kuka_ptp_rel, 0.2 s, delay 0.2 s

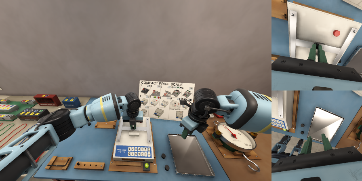R joints 98 55 -88 122 -92 90 -144, 379 -237 185, 1 0 -100, 51 -86 0, 33. L joints 81 14 -79 85 71 -94 68, 467 30 102, 0 0 -100, 0 -100 0, 8. Torso joints 507. Base. Camera 116 3 602, 84 3 -55, 3 -100 0

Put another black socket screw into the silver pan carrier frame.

R: GRIP(32.8)
L: PTP_REL {A1 0.99, A2 0.07, A3 -1.42, A4 0.03, A5 0.93, A6 0.92, A7 -22.73}
L: GRIP(6.2)
